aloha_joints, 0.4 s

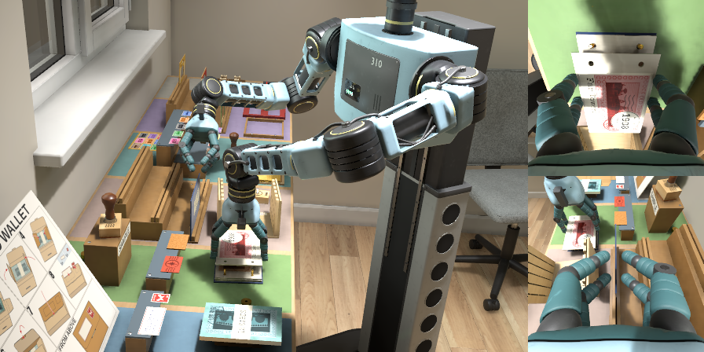R joints -19 40 15 118 87 -69 33, 422 -242 152, 39 71 -59, 87 -49 0, 15, tips 19 -15 131, 19 15 131, -19 16 131, -19 -15 131. L joints 79 13 -109 88 79 -68 -126, 418 1 41, 0 0 -100, 90 -43 0, 97, tips 19 56 132, 19 -57 133, -19 -58 133, -19 56 133. Torso joints 713. Base. Camera 959 1081 795, -44 -79 -42, -89 46 6
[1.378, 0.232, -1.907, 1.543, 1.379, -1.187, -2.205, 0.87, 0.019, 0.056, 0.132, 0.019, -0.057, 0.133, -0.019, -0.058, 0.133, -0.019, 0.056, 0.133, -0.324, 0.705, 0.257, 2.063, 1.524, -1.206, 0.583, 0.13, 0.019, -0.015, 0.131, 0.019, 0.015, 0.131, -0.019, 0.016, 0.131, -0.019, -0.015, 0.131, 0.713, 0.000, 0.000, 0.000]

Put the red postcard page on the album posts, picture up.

[1.380, 0.284, -1.907, 1.563, 1.373, -1.170, -2.228, 0.74, 0.019, 0.050, 0.134, 0.019, -0.042, 0.136, -0.019, -0.043, 0.136, -0.019, 0.042, 0.135, -0.335, 0.663, 0.207, 1.991, 1.499, -1.161, 0.483, 0.13, 0.019, -0.015, 0.131, 0.019, 0.016, 0.131, -0.019, 0.015, 0.131, -0.019, -0.015, 0.130, 0.713, 0.000, 0.000, 0.000]
